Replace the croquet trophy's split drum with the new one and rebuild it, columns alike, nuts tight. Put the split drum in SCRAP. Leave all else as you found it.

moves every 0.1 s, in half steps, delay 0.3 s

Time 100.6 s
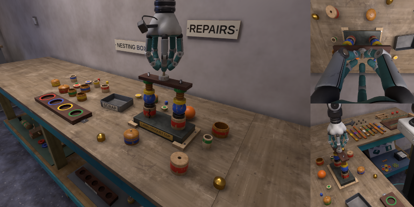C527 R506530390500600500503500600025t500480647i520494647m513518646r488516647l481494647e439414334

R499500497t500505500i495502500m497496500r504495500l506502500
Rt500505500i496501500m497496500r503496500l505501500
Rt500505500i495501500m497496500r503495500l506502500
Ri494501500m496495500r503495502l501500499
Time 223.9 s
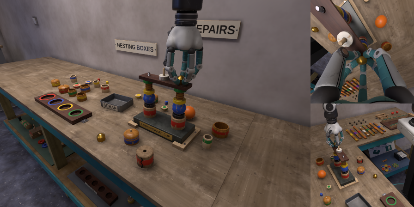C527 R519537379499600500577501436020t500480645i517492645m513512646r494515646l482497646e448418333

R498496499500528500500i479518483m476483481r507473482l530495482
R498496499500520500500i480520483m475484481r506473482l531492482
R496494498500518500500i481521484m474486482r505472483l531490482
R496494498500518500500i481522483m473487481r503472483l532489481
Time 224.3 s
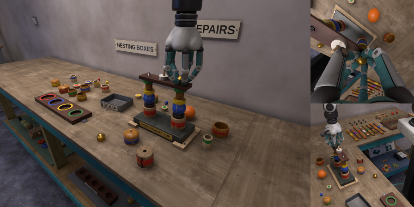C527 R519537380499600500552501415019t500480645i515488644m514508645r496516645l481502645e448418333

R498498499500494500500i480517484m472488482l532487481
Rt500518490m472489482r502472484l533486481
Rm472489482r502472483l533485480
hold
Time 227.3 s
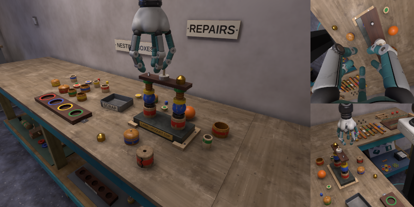C527 R493527378501600500591499459050t500467646i532489646m520527646r481527646l469490646e428406324

R423542491500408500500
R425550492500408500500
R431560492500408500500
R435570494499408502500
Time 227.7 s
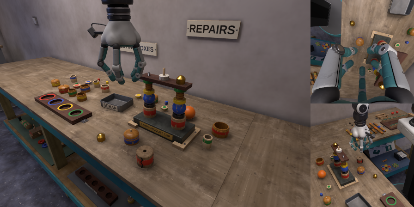C527 R474535377500600500596499527050t500467646i532489646m520527646r481527646l469490646e421404322

R441588494499408502500
R452598495502414501500
R467598495502428501500
R483586495500442500500
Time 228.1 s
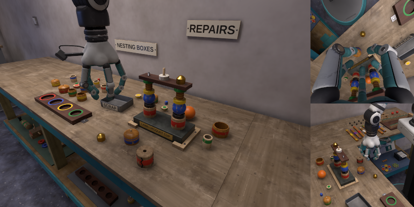C527 R458548375500600500556500583050t500467646i532489646m520527646r481527646l469490646e420405326

R493568497500458500500
R497548497502472501500
R499530497503484499500
R499518497501492498500
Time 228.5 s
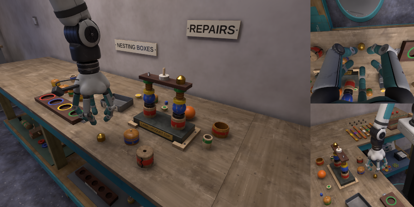C527 R450569375500600500503500600050t500467646i532489646m520527646r481527646l469490646e428413342

R501508498500496500500
hold
hold
R499498497
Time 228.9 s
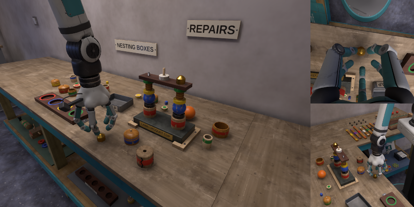C527 R450577375500600500489500599050t500467646i532489646m520527646r481527646l469490646e432418348

hold
hold
R501518494t500502500i498501500m499499500r501499500l502500500
R504536491t500505500i496502500m497497500r502496500l504501500
R504540491
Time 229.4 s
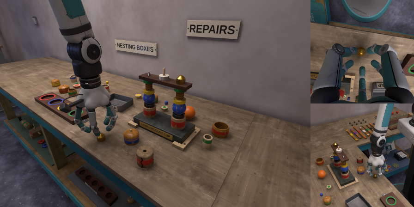C527 R450578375500600500488500599050t500467646i532489646m520527646r481527646l469490646e432418348

R502536494t500505500i496502500m497497500r502496500l504502500
R500522496t500505500i496501500m498497500r503497500l504502500
R499506497t500505500i496501500m498496500r503497500l504501500
Rt500505500i496501500m498496500r503497500l504501500
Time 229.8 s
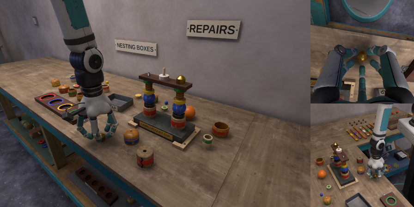C527 R451585374500600500488500599043t500471646i528491646m517524646r482524646l472491646e436423352

Rt500505500i496501500m498496500r503496500l504501500
Rt500505500i496501500m497497500l504501500
Rt500505500i496502500m497497500r503496500l504501500
Rt500505500i496502500m497497500r503496500l505502500
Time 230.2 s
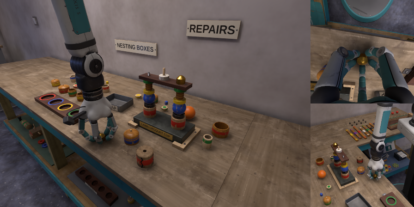C527 R451587374500600500488500599033t500477646i524492646m515520646r485521646l476492646e437425354

Rt500500499i495502500m497496500r503496500l505502500
Rt500499500i495501500m501500500r500500499l505502500
Rt500502499i499500499m499498499r501498499l501500499
Rt500509497i491503495m494492495r506491495l509503495
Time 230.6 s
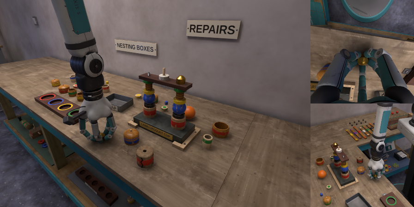C527 R451587374500600500488500599025t500482647i520494647m513518647r488517647l481494647e437425354

Rt500515493i483506489m488485490r511484490l517505489
Rt500517490i478507486m486480486r514480486l522507486
hold
R499494497500498500500
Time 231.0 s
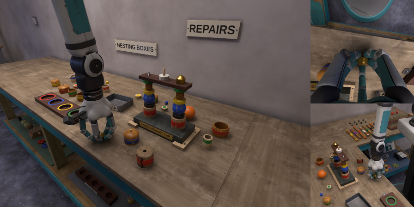C527 R451587374500600500488500599023t500482647i518494646m512517647r488516647l482494646e437425354

R499478497500494500500
R501458498500486500500
R506424501500466500500
R513394506500444500500
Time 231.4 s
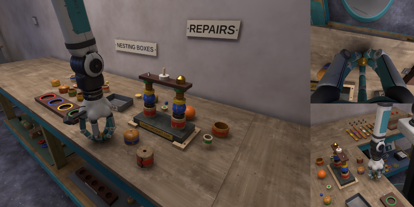C527 R451586374500600500487500599021t500483646i517494646m512516646r489516646l483495646e437425354

R525384513500426500500
R539390521500414500500
R551406528500406500500
R556420531500404500500i480507488l520505488
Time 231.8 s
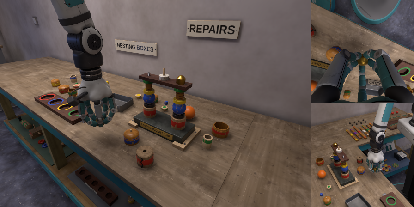C527 R453568375500600500457500590021t500483646i518494646m512516646r489516646l483495646e430414343

R561430535500404500500
R567436537500404500500
R575440543500406500500
R582442548500410500500
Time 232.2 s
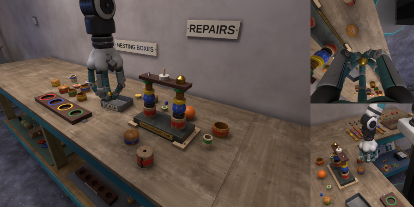C527 R464549382500600500409500541021t500483646i518494646m512516646r489516646l483495646e424407331

R580450547501422498500
R572460540501440498500t500516491m485482486r513480486
R556474531501458498500
R543484523500472500500
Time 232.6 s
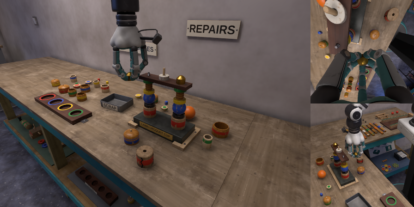C527 R480536392500600500403500474021t500483646i518494646m512516646r489516646l483495646e428408332

R527494514500482500500
R517500507501490498500
R508500501503494499500
R503500499
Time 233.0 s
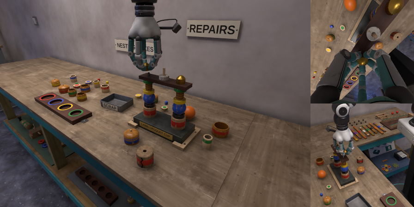C527 R492532399500600500415499447021t500483646i517494646m512516646r489516646l483495646e433412336

hold
hold
Ri481506488m486481486r514480485l519506488
hold
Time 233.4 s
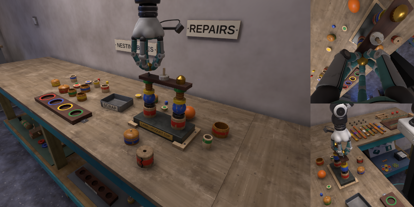C527 R493532400500600500417500444021t500483646i517494646m512516646r489516646l483495646e435413337

R499500497
R499506497
R498512499
R498516499
R499516497500508500500
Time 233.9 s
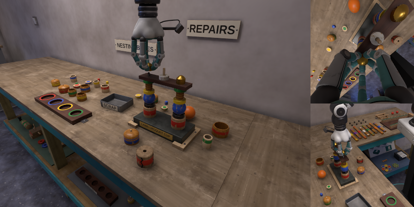C527 R493532400500600501417500444021t500483646i517494646m512516646r489516646l483495646e435413337

R500510496500544500500
R500502496500584500500
R501500494500602500500
R501500494500606500500
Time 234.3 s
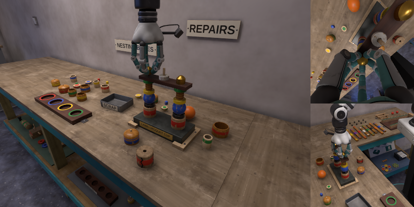C527 R493536400500600500416500446021t500483646i518494646m512516646r489516646l483495646e436415339

R498500495500606500500
R498500495500606500500
R498500495500606500500
R498500495500606500500t500517490i482507489r514480485l519505489
